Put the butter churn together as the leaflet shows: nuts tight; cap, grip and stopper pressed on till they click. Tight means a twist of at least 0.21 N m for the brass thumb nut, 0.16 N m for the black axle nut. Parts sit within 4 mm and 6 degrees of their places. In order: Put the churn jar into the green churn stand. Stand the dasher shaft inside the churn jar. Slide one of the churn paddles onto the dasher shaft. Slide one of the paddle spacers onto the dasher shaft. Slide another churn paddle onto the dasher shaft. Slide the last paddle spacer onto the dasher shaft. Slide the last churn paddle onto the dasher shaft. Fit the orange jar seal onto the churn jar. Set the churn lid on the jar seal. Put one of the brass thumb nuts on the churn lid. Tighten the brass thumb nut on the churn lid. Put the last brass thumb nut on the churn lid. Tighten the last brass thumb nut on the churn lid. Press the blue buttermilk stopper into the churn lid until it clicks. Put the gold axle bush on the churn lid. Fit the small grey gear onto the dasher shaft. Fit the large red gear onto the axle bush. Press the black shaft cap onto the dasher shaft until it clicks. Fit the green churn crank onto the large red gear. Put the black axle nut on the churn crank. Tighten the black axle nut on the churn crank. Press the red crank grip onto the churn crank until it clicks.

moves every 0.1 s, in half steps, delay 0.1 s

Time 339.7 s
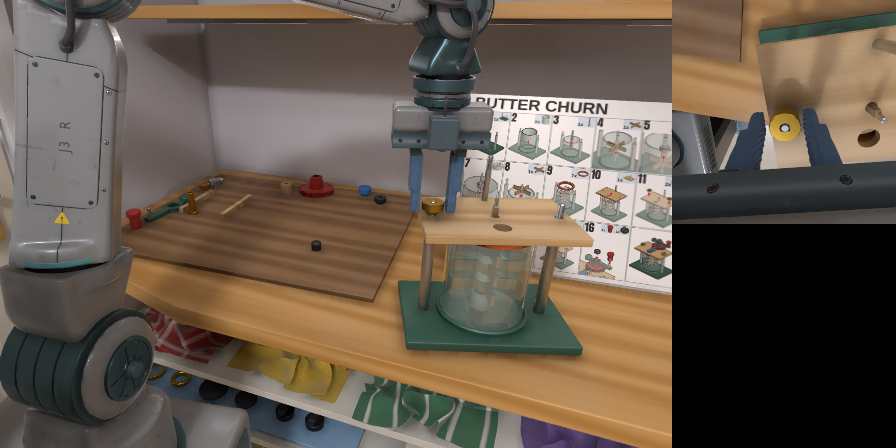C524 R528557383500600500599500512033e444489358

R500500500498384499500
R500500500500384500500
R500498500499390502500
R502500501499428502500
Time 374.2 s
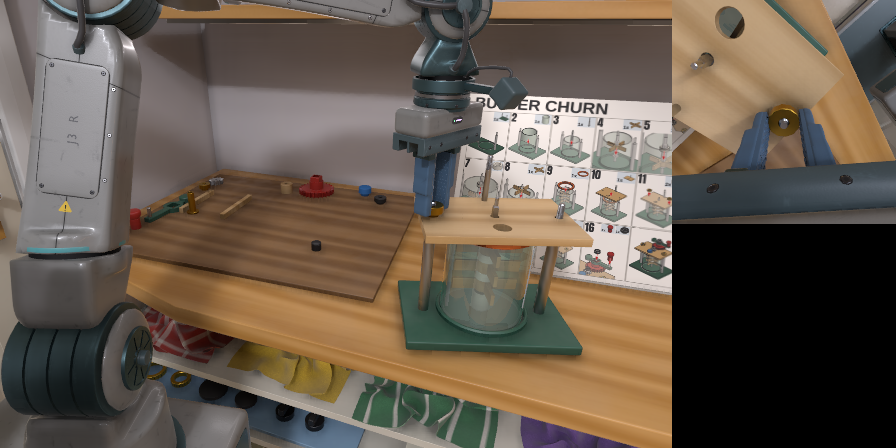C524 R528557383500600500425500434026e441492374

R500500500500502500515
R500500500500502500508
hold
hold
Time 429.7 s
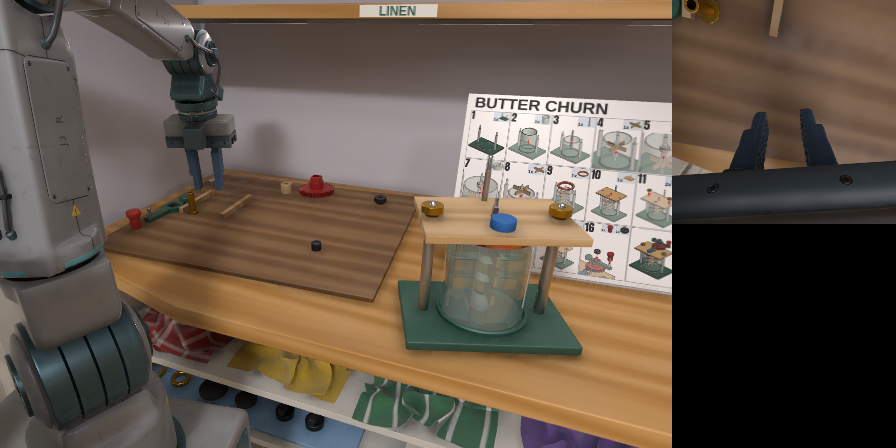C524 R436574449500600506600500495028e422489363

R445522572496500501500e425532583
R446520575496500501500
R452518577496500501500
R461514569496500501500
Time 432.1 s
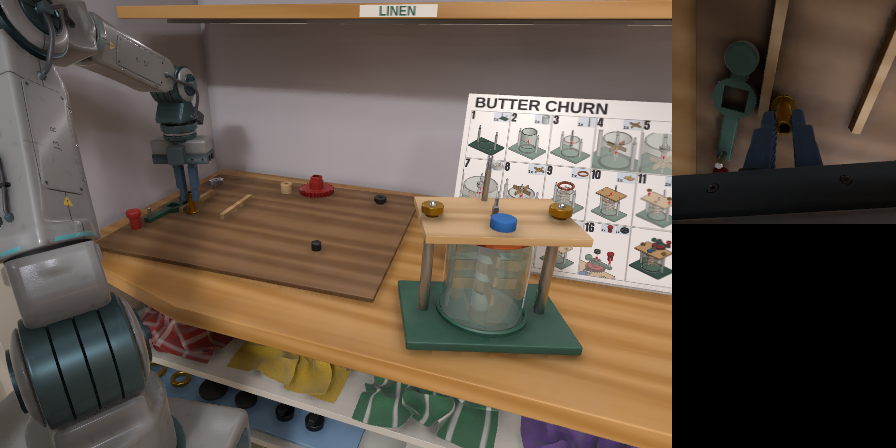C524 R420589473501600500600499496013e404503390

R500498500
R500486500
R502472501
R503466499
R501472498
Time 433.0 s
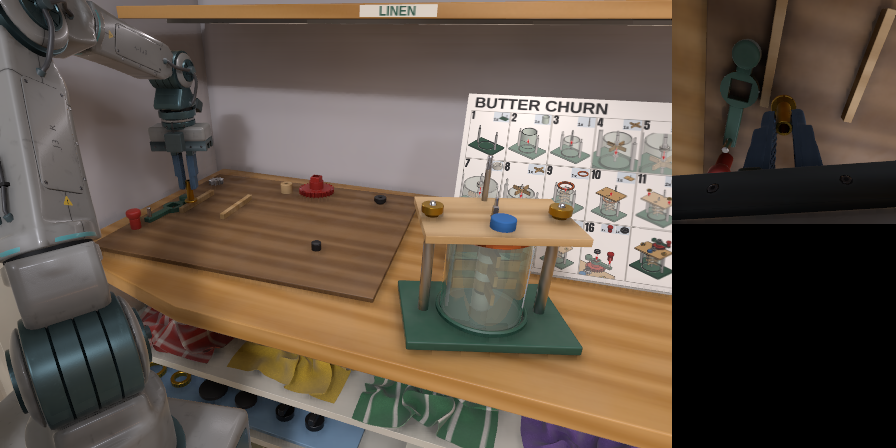C524 R420583473501600500600499496013e405502388

R521494482e505492485
R546488462e518480470
R570482441e534468454
R583480433e545464447
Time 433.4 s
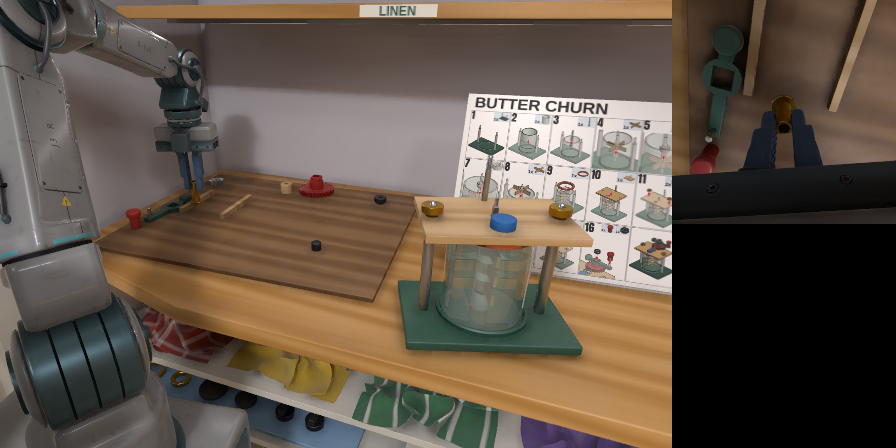C524 R430580464500600500600500496013e409498383

R593476429e550466445
R594474430e551472447
R595472434499502502500e550476451
R596470439
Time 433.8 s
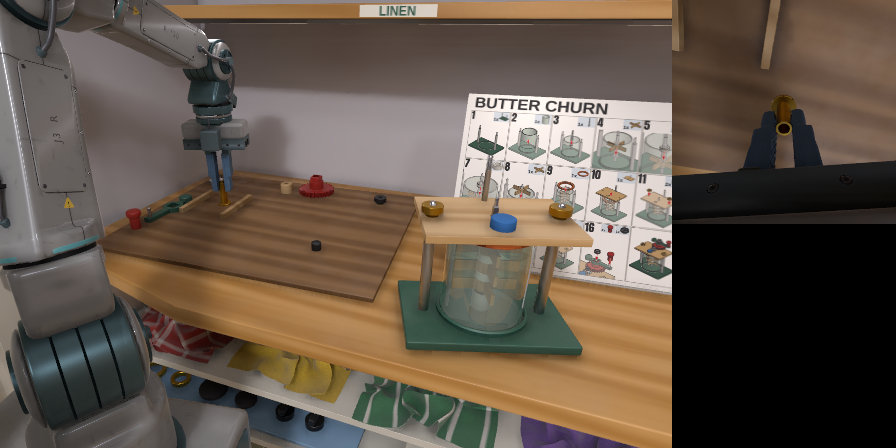C524 R447576452500600501600500495013e419492372

R597466441
R597464441
R598462444
R599460448
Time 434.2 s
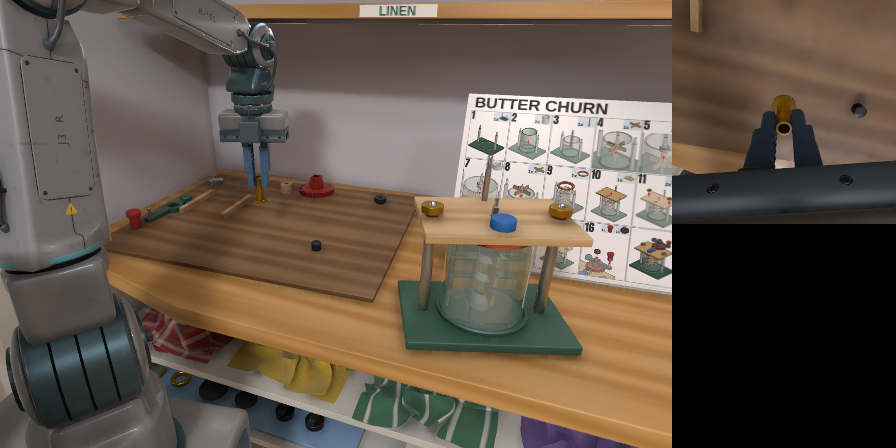C524 R467568440499600501600501495013e428489363

R598460450498500499500
R598458450
R600456453
R600456453e509506524
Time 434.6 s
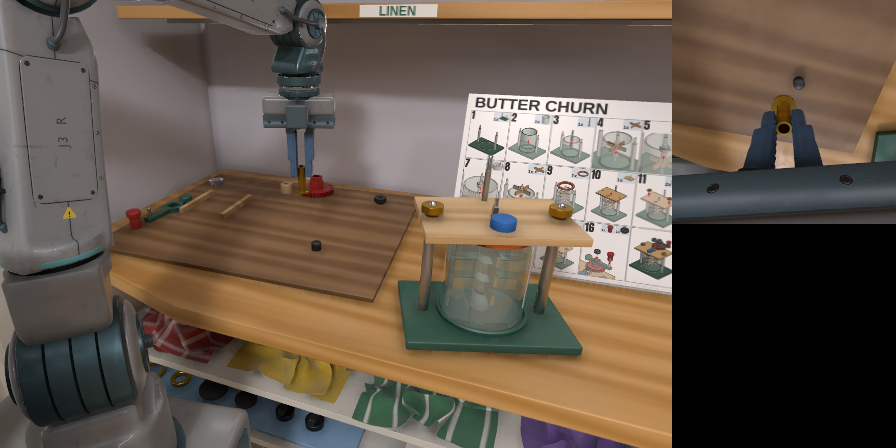C524 R488559430499600500600501495013e432489363

R599456455e509508537
R597454456
R599452455
R597452454
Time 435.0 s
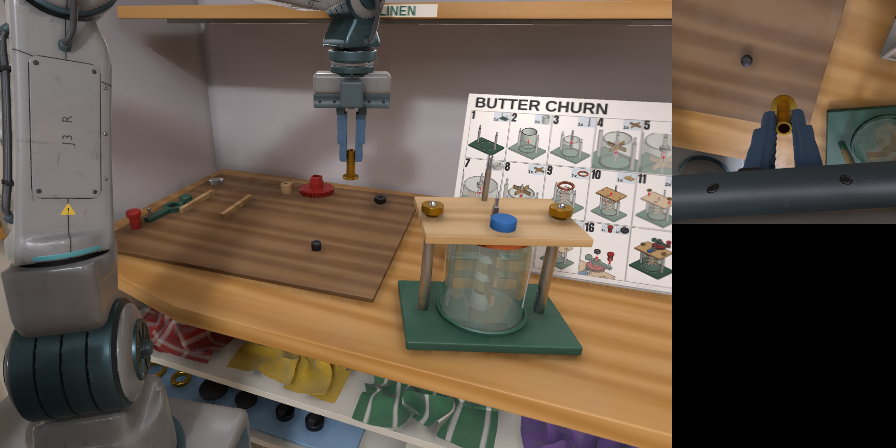C524 R511549419499600500600501495013e436491371

R597454454
R598454452498502499500
R598454450
R596454451
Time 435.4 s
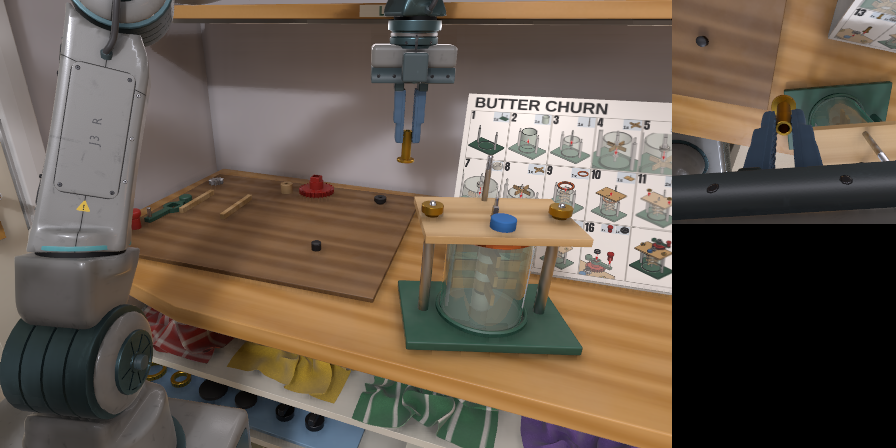C524 R529540411499600500600501495013e448496380

R590458450e582534525
R584462450e584534515
R566472459e572528505
R546480469e554520497
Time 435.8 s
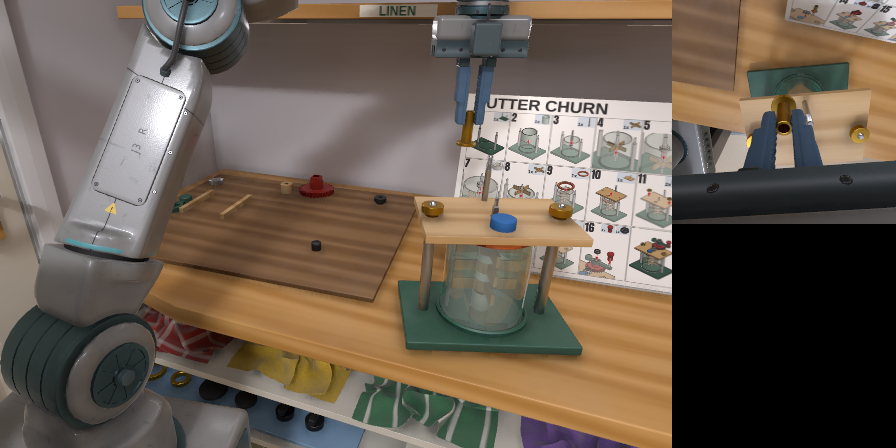C524 R546533401499600500600501495013e464502383

R522490484
hold
hold
hold
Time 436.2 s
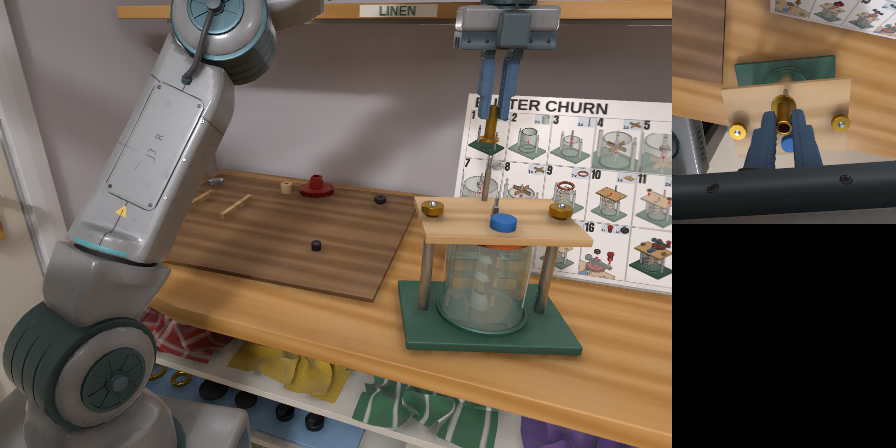C524 R549531399500600500600500495013e468504383

R502508488
R502516480
R502520482
R499518491
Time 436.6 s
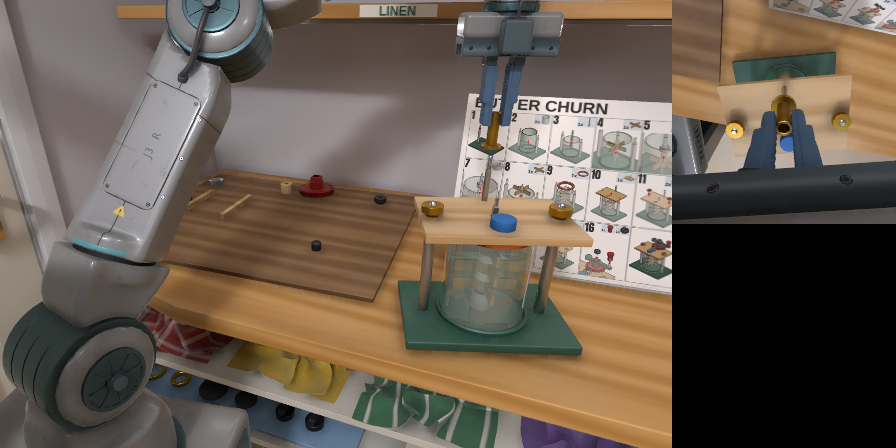C524 R549534396500600500600500495013e467503382

R499518496
R501518498
hold
R499504502
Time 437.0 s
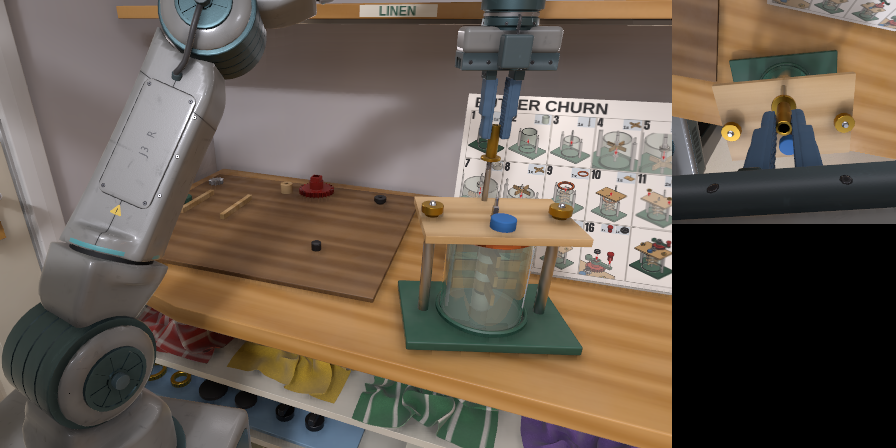C524 R549537396500600500600500495013e465502382

hold
hold
R500522500
R500544500
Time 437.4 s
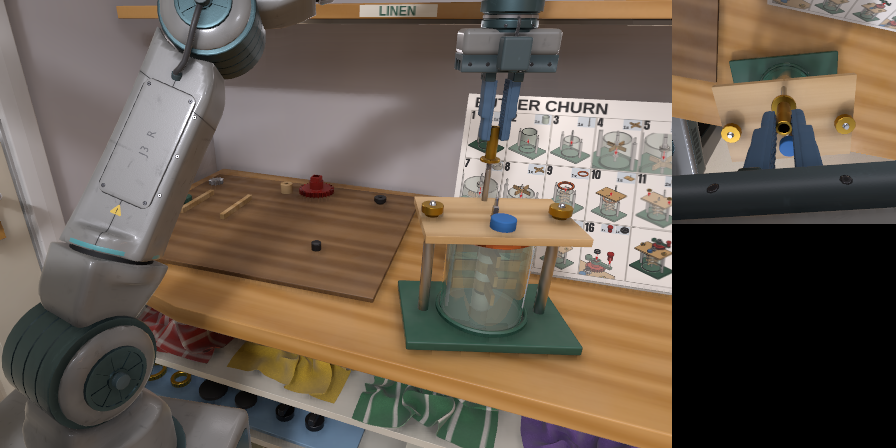C524 R549539396500600500600500495013e465502382

R500556500
R500554500
R500542500
R500528500e493502508
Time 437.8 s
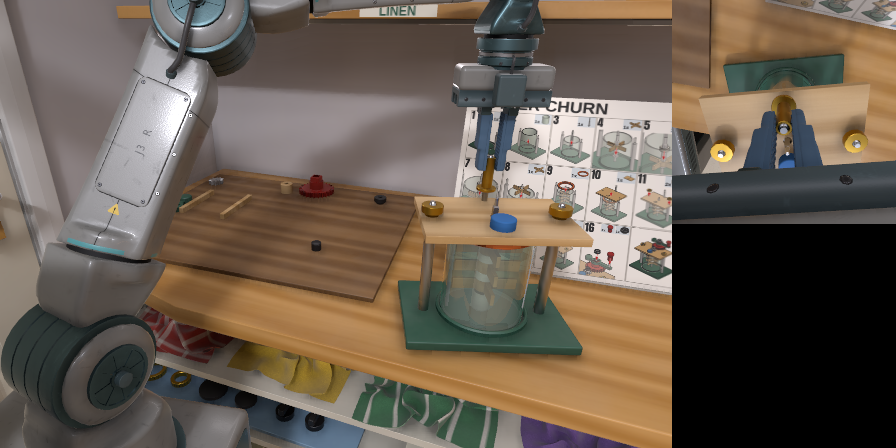C524 R549550396500600500600500495013e463502383

R500514500
hold
hold
hold
R500500500500500500514
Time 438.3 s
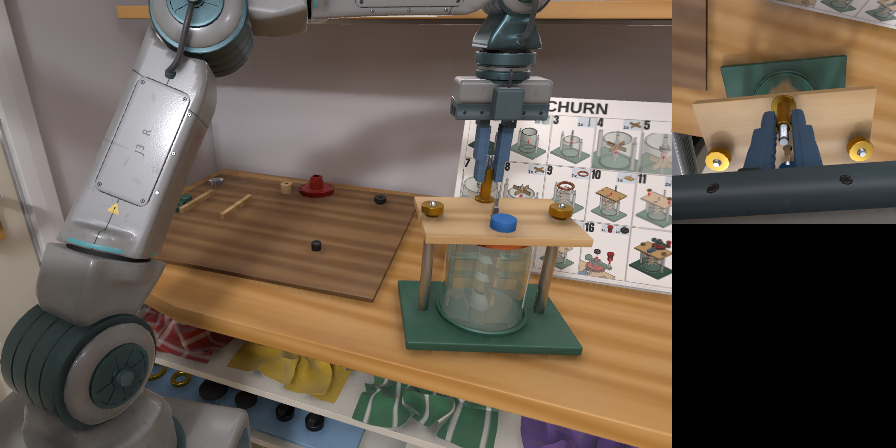C524 R549552396500600500600500495013e462502384

R500500500500500500510
hold
hold
R500486500
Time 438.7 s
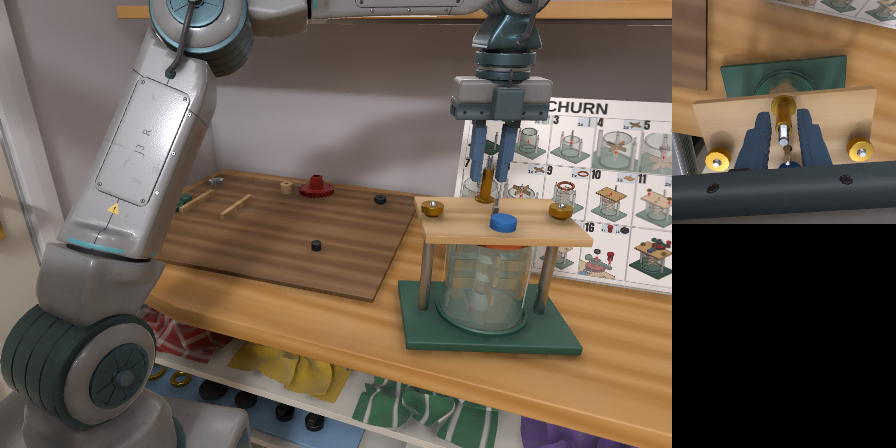C524 R549552396500600500600500495023e462502384

R500460500
R497434501
R492418506502498501500
R475424517502494501524
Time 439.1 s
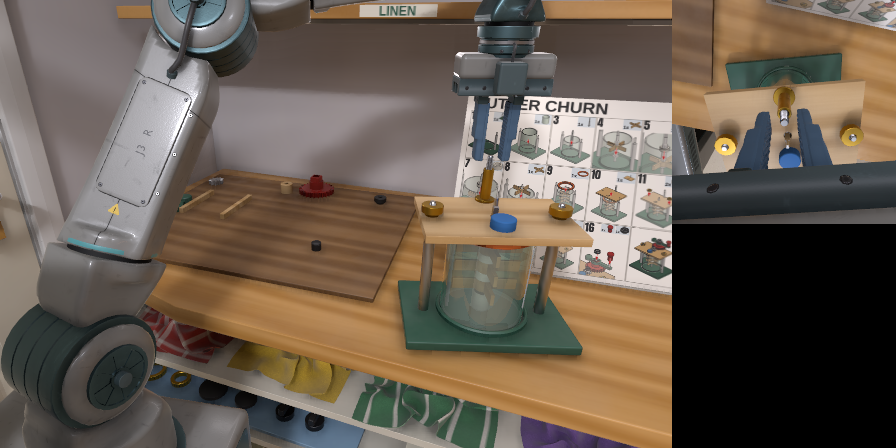C524 R548540396500600500600500495023e464502382

R451446534502492501500
R430474547502490501500e441478495
R420496552503490499500e427474491
R419514547502488501500
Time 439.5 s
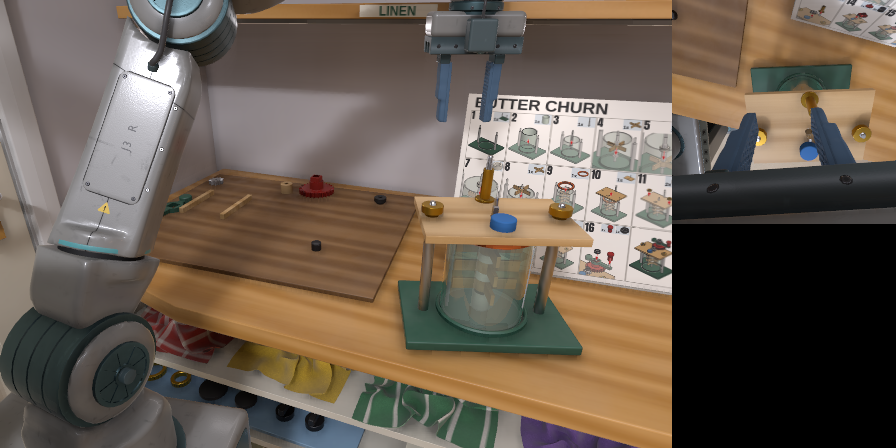C524 R536533405500600502600500502047e454498380

R420524545502488501500
R422532544502490501500
R425540543502490501500
R426546539502490501500
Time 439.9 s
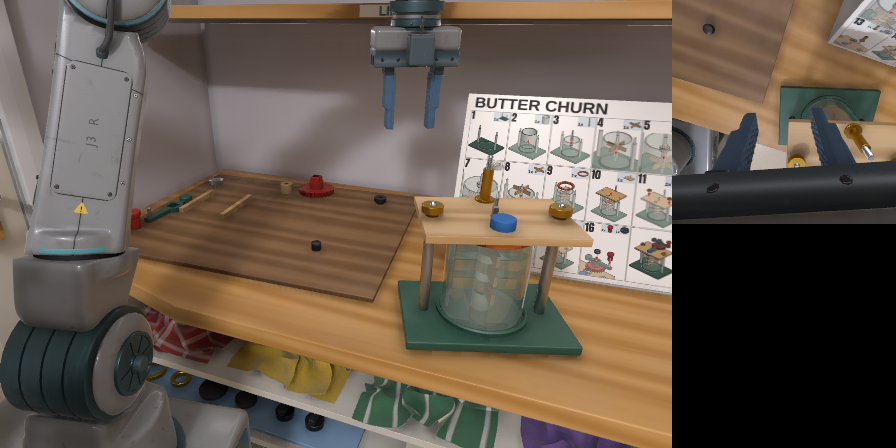C524 R519539414500600503600500509047e442492373

R429550538502488501500
R429552538502488501500
R431554538502490501500
R433554539502490501500
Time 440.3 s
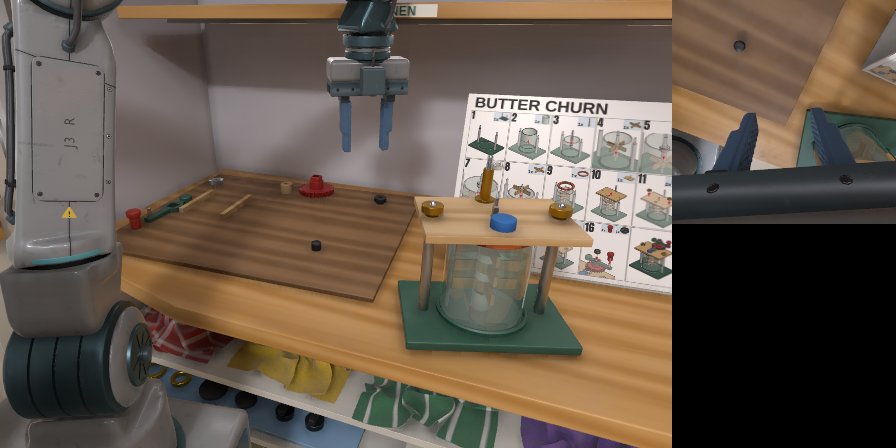C524 R505550421499600504599500517047e436490364

R434556540502488501500
R434556541502488501500
R435556544504490501500
R436554547504490501500
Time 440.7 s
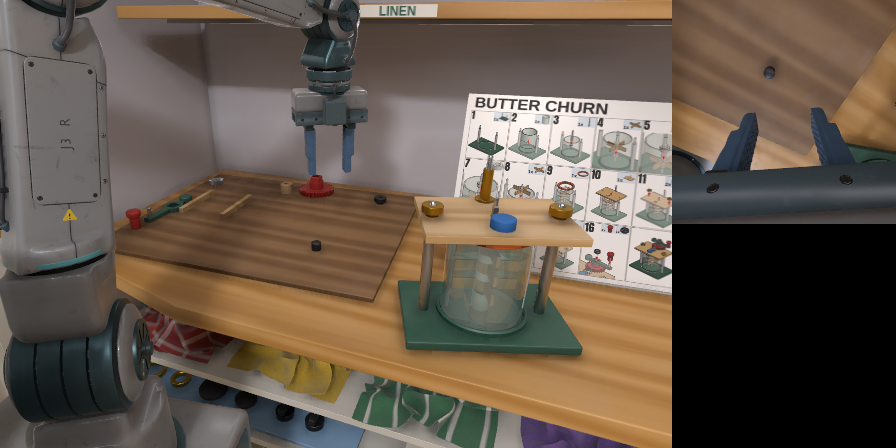C524 R489563431499600506597500525047e434489361

R437552551502490501500
R436550555502488501500e479506533
R438546555502488501500
R439544558502490501500
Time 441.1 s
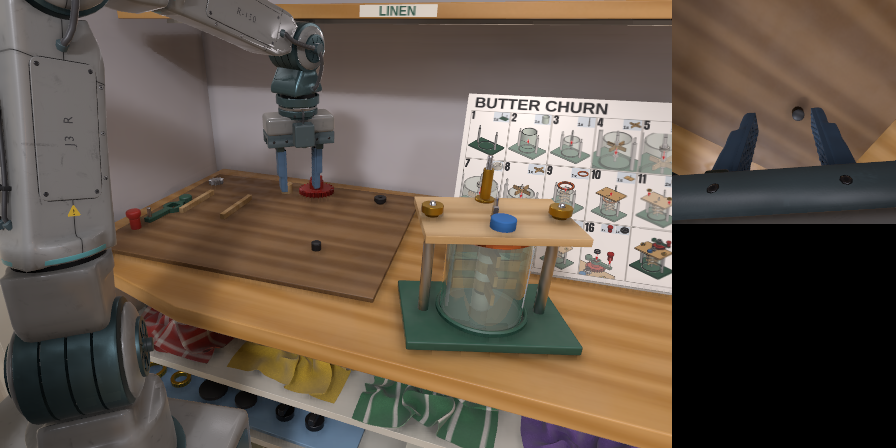C524 R478572441498600506595500532047e430490367

R440540562502490501500
R438536566504490501500
R440532569504488501500
R443528570502490501500
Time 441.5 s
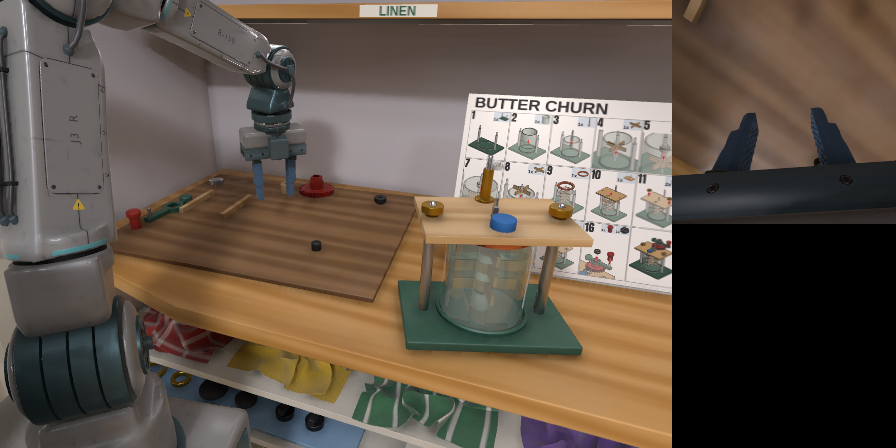C524 R464581456497600508591500540047e426493377

R444526574502490501500
R443522576503490503500e473528556
R443518576503488503500
R445514577502488501500
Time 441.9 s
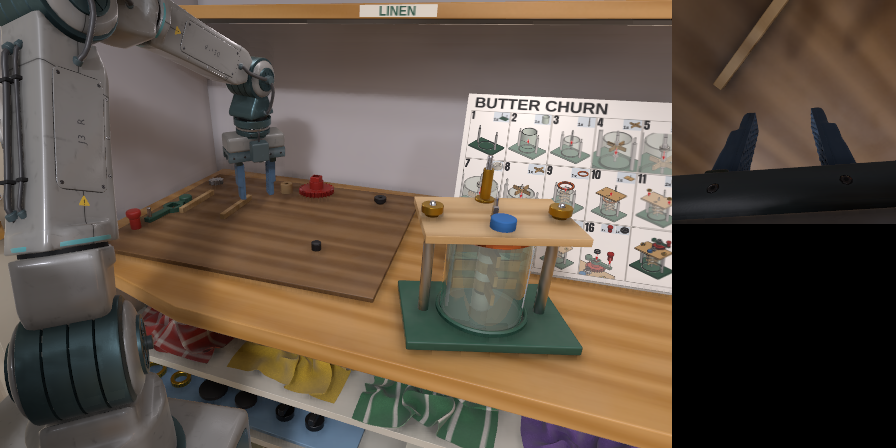C524 R452585471495600508588501547047e421499389

R445512579502488501500
R447510579504490501500
R449508580504490501500
R449504580502490501500
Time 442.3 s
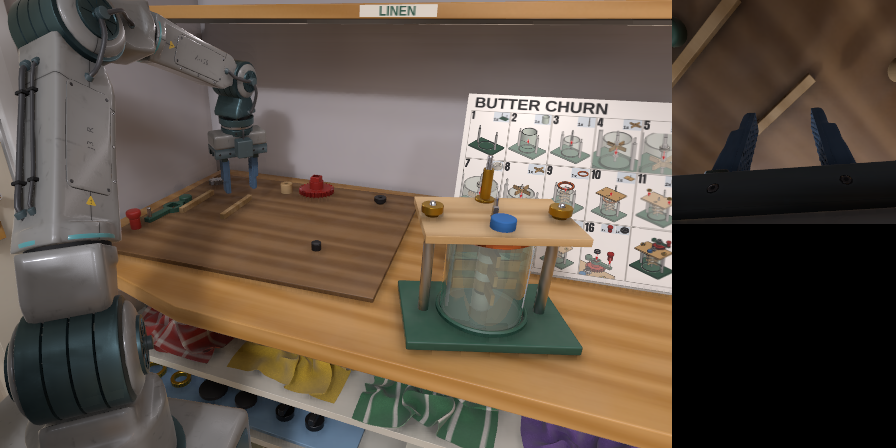C524 R442587486494599509585500553047e417506400

R448504582502490501500
R448502582504490501500
R450500582504490501500
R450500582502488501500e497568562
